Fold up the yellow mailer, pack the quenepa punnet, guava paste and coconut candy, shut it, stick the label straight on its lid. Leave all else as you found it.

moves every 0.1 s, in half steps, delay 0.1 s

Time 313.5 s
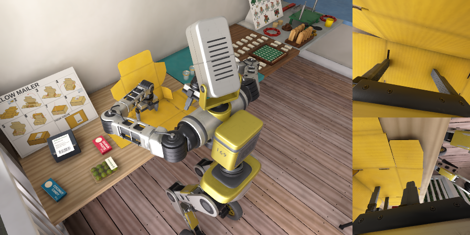C546 R513732491462586466577509436000e603691529 L457745493492599509575500567110e433682422

R545540540462514527500
R507504566475510520500
R467472583487504513500
R442470575493500510500
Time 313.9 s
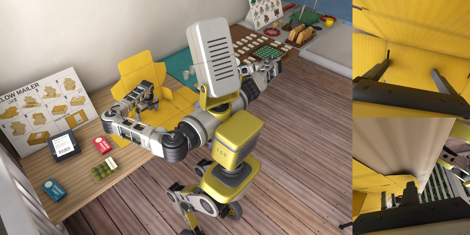C546 R523738500444566451569505428000e623682520 L457745493492599509575500567110e433682422

R431488555490498510500e445540530
R419500535489496511500e431550530
R415506514490494513500e428554524
R426508480489492511500e441548514
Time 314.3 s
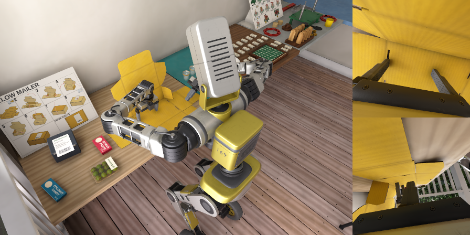C546 R509734512439558446569506428000e612690525 L457745493492599509575500567110e433682422

R442506456490492510500
R459508445493490507500
R472512441496490504500
R483516441497492503500
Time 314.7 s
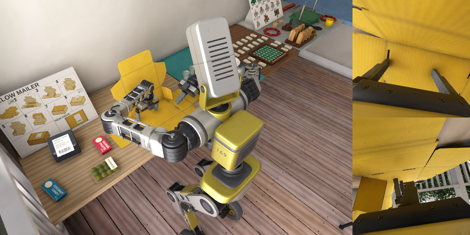C546 R497736505439549438573506432000e601699527 L457745493492599509575500567110e433682422

R497514460497494503500
R516498524501504499500
R531484588506516492500
R541484609511520480500
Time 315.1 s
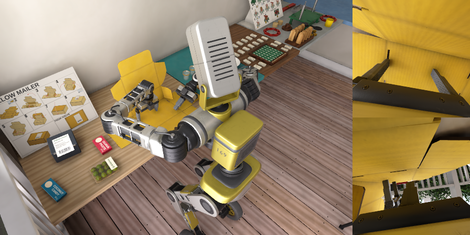C546 R496737499440548436575506435000e600701527 L457745493492599509575500567110e433682422

R545492602518516470500
R547506592528512460500
R551518582535510453540
R550528569540506449540
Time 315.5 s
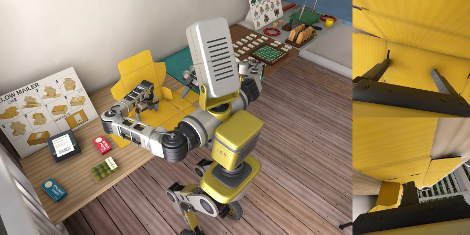C546 R506735520445567451568502426000e605692528 L457745493492599509575500567110e433682422

R544528555538504453540
R524518533524502473540
R508508511508500492540
R500504500500500497535
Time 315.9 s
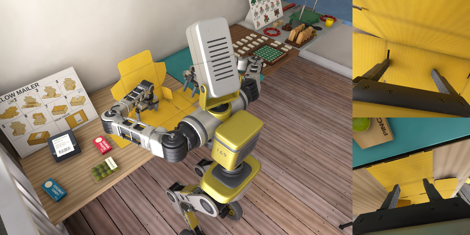C546 R515740532467590472565500424075e603688530 L457745493492599509575500567110e433682422

hold
R496502501500500500500
hold
hold
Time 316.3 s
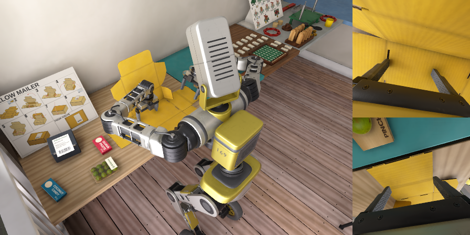C546 R515740532468591473565500424110e602688530 L457745493492599509575500567110e433682422

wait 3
R497504500
hold
hold
R500500494501496499460e501492501
R508492458508486494460
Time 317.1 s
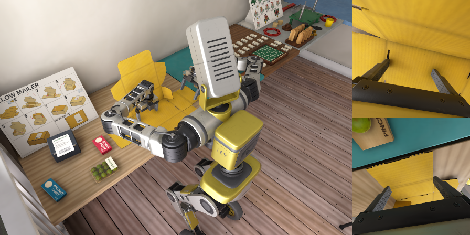C546 R515740532468591473565500424110e602689530 L457745493492599509575500567110e433682422

R518482417518476490460
R523480395524470487460
R520482393524468484460
R513488391523468483461
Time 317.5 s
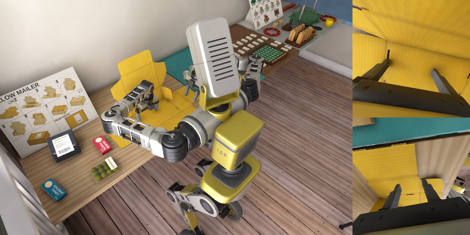C546 R517738520475594478574504433054e603686530 L457745493492599509575500567110e433682422

R504496391521470484500
R494506393518472484500
R489514395517474483500e367520509
R486536412514478486500
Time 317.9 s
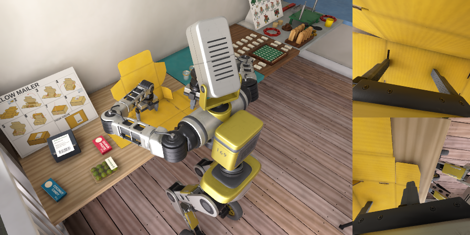C546 R520736496490599491588505452000e586690534 L457745493492599509575500567110e433682422

R487554436511482489500
R490548467
R492528494
R489514511500500500500
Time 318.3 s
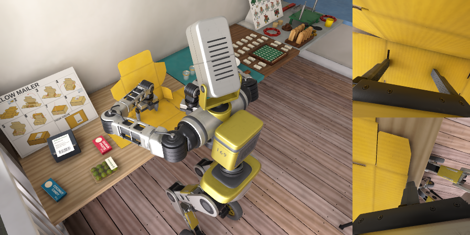C546 R517744479500600500594500466000e566696532 L457745493492599509575500567110e433682422

R486502517
R482486518
R482470518
R476458521
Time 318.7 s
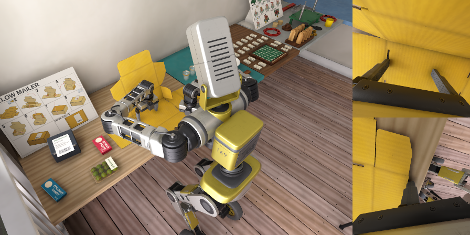C546 R516745480502600500594498466000e566696532 L457745493492599509575500567110e433682422

R472456525
R466458525497504508500
R462464524493506513500
R469478517
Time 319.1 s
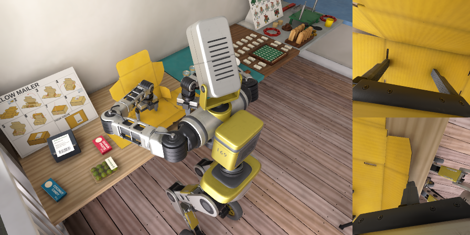C546 R514737484502600500594498466000e565691533 L457745493492599509575500567110e433682422

hold
hold
hold
R480492514497498506500
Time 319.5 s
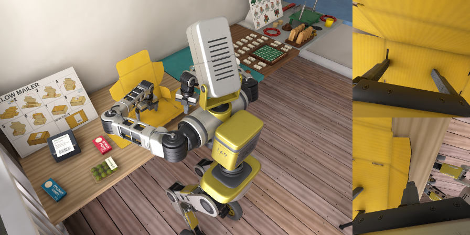C546 R511733486499600497593500464000e566690533 L457745493492599509575500567110e433682422

R475482525494498508500
R467482535492508511500
R462488541489518514500
R458498545486524514500
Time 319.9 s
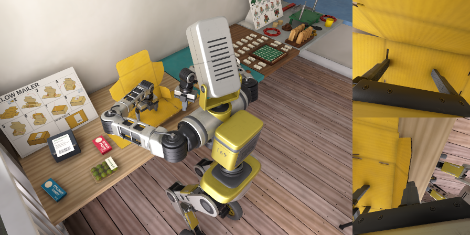C546 R508729489495600493593503463000e568688534 L457745493492599509575500567110e433682422

R459502544483524511500
R460504542483524511500
R460506540483524511500
R459510538480526511500e516506499
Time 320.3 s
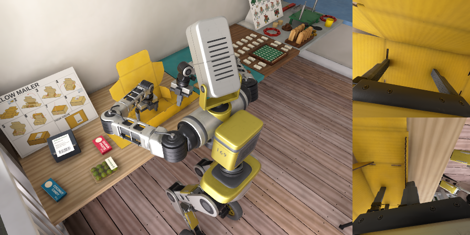C546 R500729497484597484585505447000e573690534 L457745493492599509575500567110e433682422

R459512538479526510500
R462518538482518513500
R466522537486508514500
R473524530493502510500
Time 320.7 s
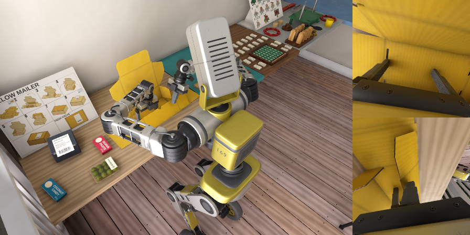C546 R493732504474593473575502434000e576692534 L457745493492599509575500567110e433682422

R479522524
R483520520
R486516517
R487514513
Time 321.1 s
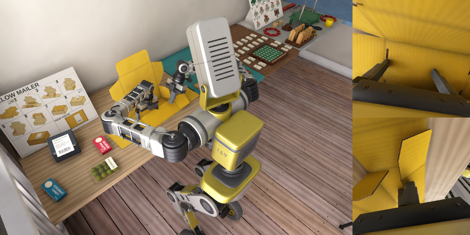C546 R490735507471591470575502433000e576694533 L457745493492599509574500567110e433682422

hold
hold
hold
hold
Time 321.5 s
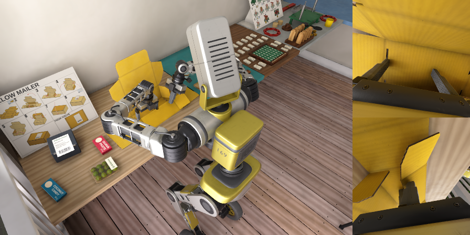C546 R489735507471591470574502433000e576695533 L457745493492599509574500567110e433682422

hold
hold
R496502504
R518480482503498503500
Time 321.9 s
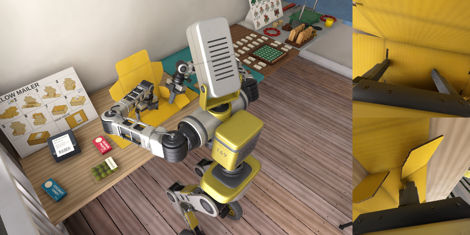C546 R489736507471591470574502433000e576695533 L457745493492599509574500567110e433682422

R545462455504492504500
R566472431507480504500
R576494432508476508500
R588516469492488514500
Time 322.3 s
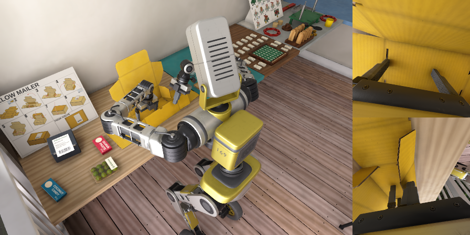C546 R497730499470591471578506438000e582693533 L457745493492599509574500567110e433682422

R596528511470504521500
R589542533453514527500
R569550538449516531500
R525522562463514525500
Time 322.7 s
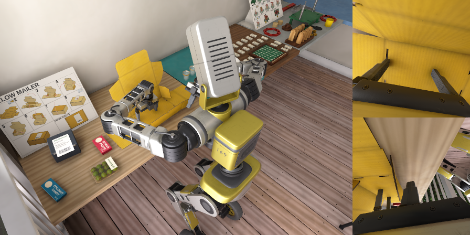C546 R516736498457579457578507437000e611689526 L457745493492599509574500567110e433682422

R479480583482506516500
R445468575490500510500
R428482558492500508500e439536527
R419498535490498510500
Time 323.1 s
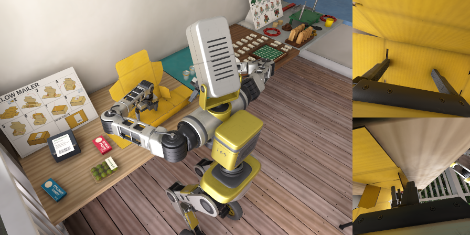C546 R515735512444563446573506431000e615689524 L457745493492599509574500567110e433682422

R414504518489494511500
R422506487487492513500
R439506459489492511500
R459508442493492507500
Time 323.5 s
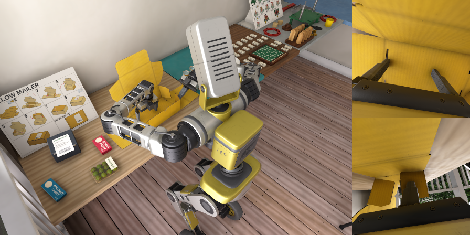C546 R499735516442554439575506434000e599698528 L457745493492599509574500567110e433682422

R470512439496490504500
R483516441494490503500
R494518446496492501500
R510504501500502500500
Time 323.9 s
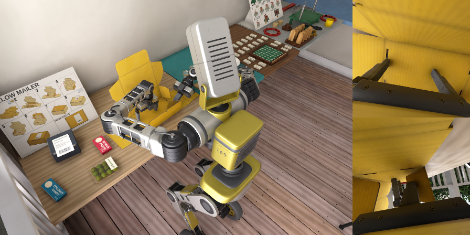C546 R492737503444548432579506439000e593704528 L457745493492599509574500567110e433682422

R523488571504512496500
R534482610511518486500
R538488609517518475500e520448514
R541502598528514463500
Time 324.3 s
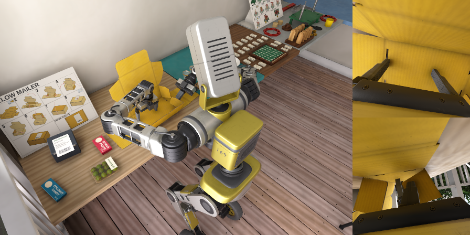C546 R495736510442550436576506436000e597700528 L457745493492599509574500567110e433682422

R545516591537510455540
R548526576541508453540
R545530562542504455540
R528520540531502469540
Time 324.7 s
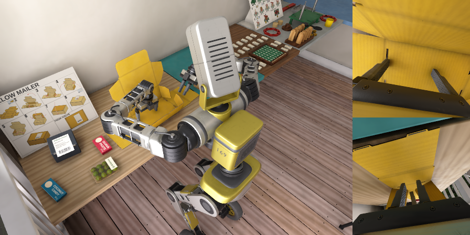C546 R505737530455577455571500429028e597691531 L457745493492599509574500567110e433682422

R508508517514500486540
R500504503503500497530
hold
hold
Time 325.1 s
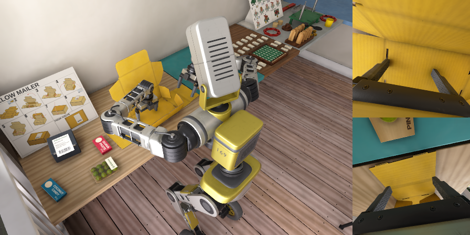C546 R510740536470591471570500428110e596689532 L457745493492599509574500567110e433682422

R496512501
R493524504499498499500
R493528504499496499500 L496506496497496497500
R496524501 L484478496499488496460
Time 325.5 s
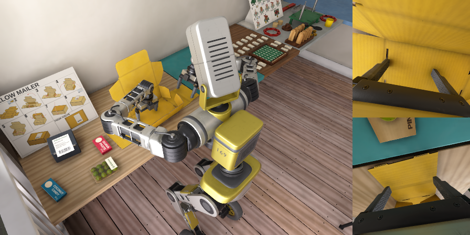C546 R509742537470591471570500429110e595690532 L457745493492599509574500567110e433682422

R499522499 L463458472506458486460
R501528499 L449454441514428472460e453488400
R501532499 L441464421516412462460
L438466421516408459460
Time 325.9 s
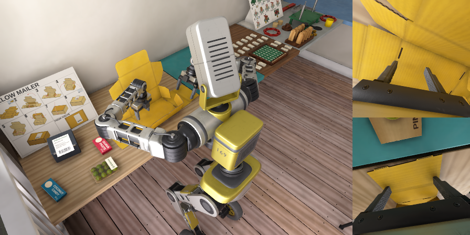C546 R509744537470590470571500429110e594691532 L450738486500599512551490585069e428680411

L439476434510412451463
L438486452506416441500
L438494466501422434500
L438496477501428431500
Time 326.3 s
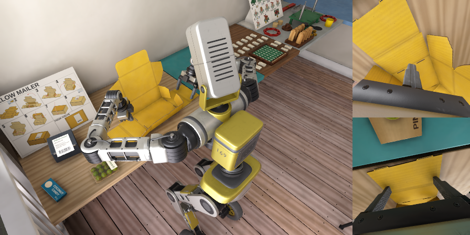C546 R509744537470590470571500429110e594691532 L437732472523593527483476596000e423683385

L428500499500438435500
L417506521501452445500e501518521
L422510544501474465500
L436514555500494486500
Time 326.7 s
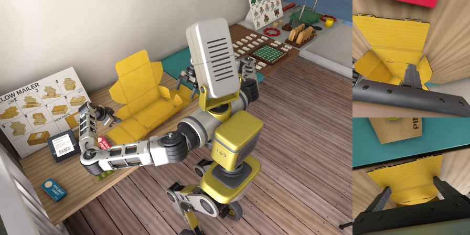C546 R509744537470590470571500429110e594691532 L422732470547576544435496576000e424687380

L446514559500506497500
L470520566506512500500
L516536578514516497500
L544538564517512497500
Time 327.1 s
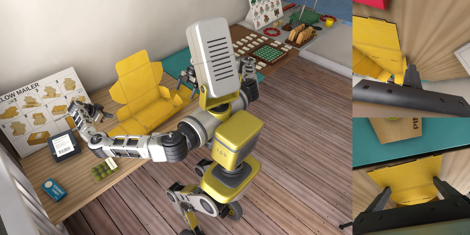C546 R509744537470590470571500429110e594691532 L411734480552572546434500575000e426689400

L540512520511498497500
L527486479506484497500
L525476463503478497500e479496394
L537480460504478496500e487494394
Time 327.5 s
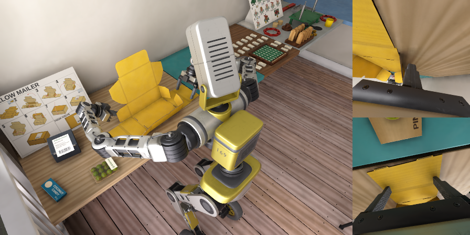C546 R509744537470590470571500429110e594691532 L419737487555565552435495575000e427694398

L555490456507478493500e499498388
L572500462510478490500e507504397
L585504480514480489500e513506417
L582508508514482489500
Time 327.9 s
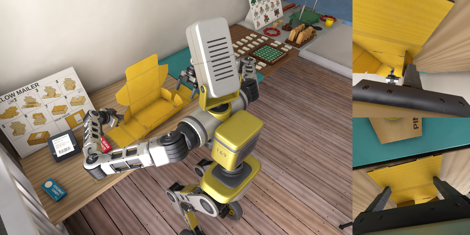C546 R509744537470590470571500429110e594691532 L429734478547560564422494563000e426693375

L568508540513480490500
L550508561510478493500
L533510566507478496500
L517512565506478497500
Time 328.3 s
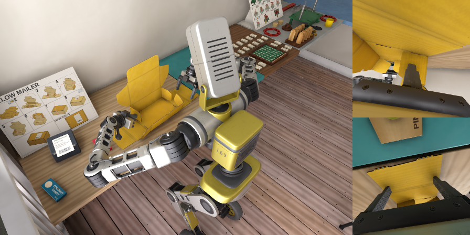C546 R509744537470590470571500430110e594691532 L443735482541551575414494551000e427696371

L506516562504480499500
L493510524501494499500
L479494453496520501500
L470486397487540504500
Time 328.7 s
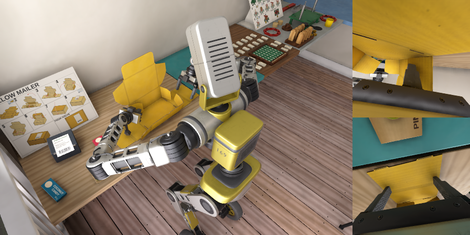C546 R509744537470590469571500430110e594691532 L446737494531547582408494539000e427698379

L470484374480548506500
L480488370475544508500
L494490370473532510500
L517494373477520511500
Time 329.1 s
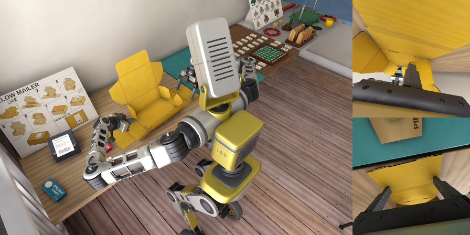C546 R509744537470590469571500430110e594691532 L441735470550559563423497564000e427693366

L538498380482510513500
L559504390487504510500
L578510402492502506500
L583520445499504501500
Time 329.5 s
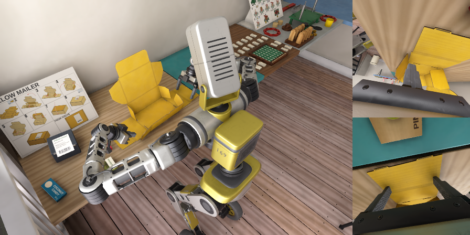C546 R509744537470590469571500430110e594691532 L448734445550570551429499570000e433683347

L578534518510508499500
L541528566516510496500e472538548
L476492569513506493500
L432468562510502493500
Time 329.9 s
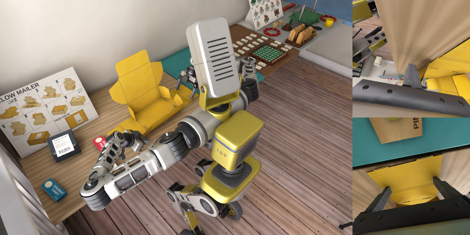C546 R509744537470590469571500430110e594691532 L462739442552568552432496573000e434684346

L434474566508500492500
L453492578510500490500
L473504586511502489500
L500508582513506487500
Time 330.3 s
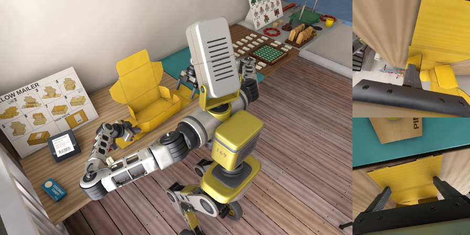C546 R509744537470590469571500430110e594691532 L451734458557560556433494574000e429689357

L531506568511508489500
L551506551508508492500
L559508537506510494500
L562514523503510494500
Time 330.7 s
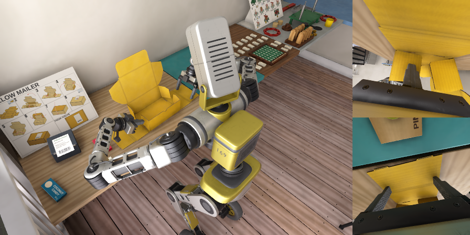C546 R509744537470590470571500429110e594691532 L455735472565550558436494577000e428697370

L561518510501510496500e501512518
L524512496501504499500
L452494483497492503500
L397480465493490518500
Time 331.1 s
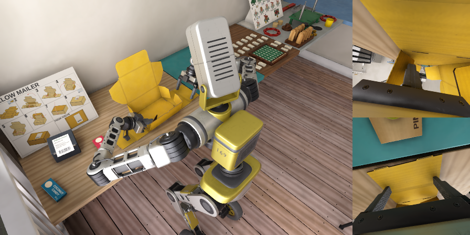C546 R509744537470590469571500429110e594691532 L466737474569547554441493581000e428700373

L383472445490504544500
R501518499 L394476434489526565500
R501490499 L409486432490548575500
R507470501507486501460 L425496436492564576500
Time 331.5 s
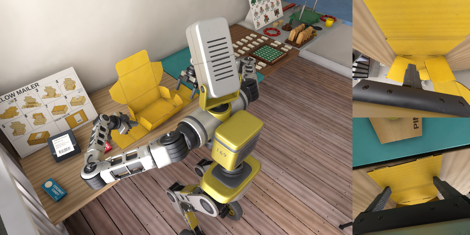C546 R509744537470590470571500429110e594691532 L444732463555568549448482583000e427690366

R521462510520454506460 L438500441490574572500e492466511
R535474516528428506460 L445508445490580566500
R540488520530420504460 L446518449487584561500
R537492520531418503460 L449528449484586555500
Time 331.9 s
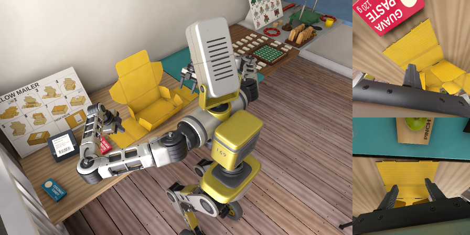C546 R513739539476593473588509454069e595688532 L430732451530593523508474596000e425683367

R534496520530416501461e504486501 L449534452483590548500
R531500520528416497500e500486503 L459530462483574537500
R528504520527416496500e501490501 L480516480490538518500
R525506520527416493500 L496506496
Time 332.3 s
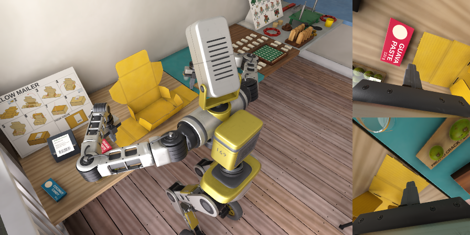C546 R521737543489598483598513515000e596686533 L419738441502600502567497574000e425682368

R523508523527416493500
R517508520521432493500 L500502500500500500500
R510504510511464494500
hold
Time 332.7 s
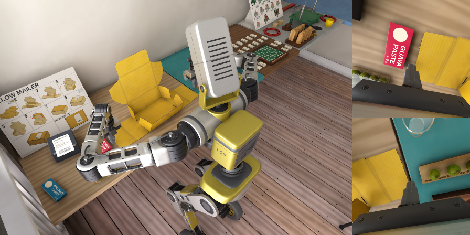C546 R525739547499600499574501567000e596685533 L419739440500600500571500571000e425682368

R500502500500500500500
hold
hold
hold
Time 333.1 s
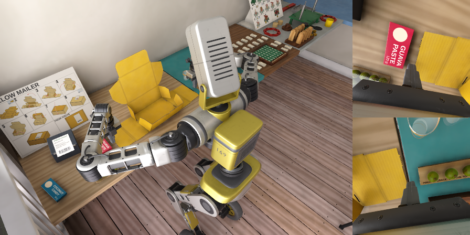C546 R526739548500600500571500571000e596685533 L419739440500600500571500571000e425682368

hold
R501500499
hold
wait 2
R499520501 L501522499
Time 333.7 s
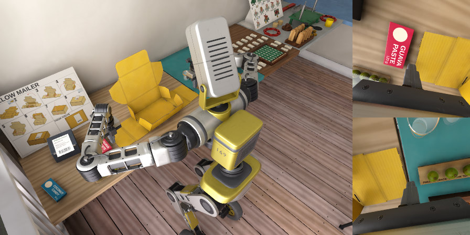C546 R526739547500600500571500571000e596685533 L419739440500600500571500571000e425682368

R499540501500498500500 L503540497
R499540501 L501540499
R499526499 L500526500
R493512493 L507514507
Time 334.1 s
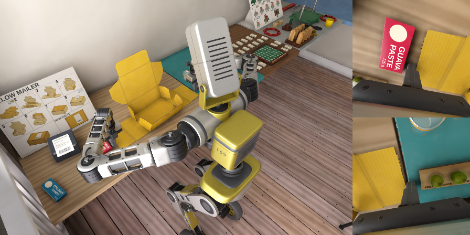C546 R526745548501600500570500571000e596687532 L419745440500600500571500571000e425684368

R487502487 L513502513
R489490489 L513492513
R490476490 L513478513501500499500
R489460489 L513460513e496480507
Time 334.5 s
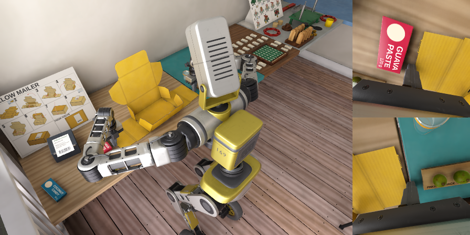C546 R525745547502600501570498571000e595687533 L420745441499600499570501571000e425685369

R483454483 L517452517e496482510
R476456479 L521454521e496486513
R476464479 L521466521
R490500493 L508500508
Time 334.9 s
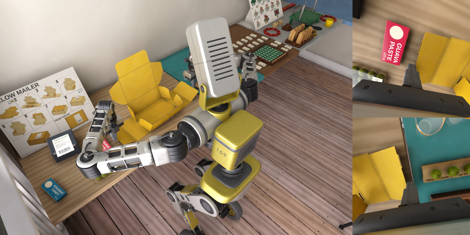C546 R524737545502600501570498571000e594685533 L421737442499600499570502572000e424681371

R507536507 L493536493
R513558513e517508494 L486558486
R510556510 L492556489
R501532501 L501532499
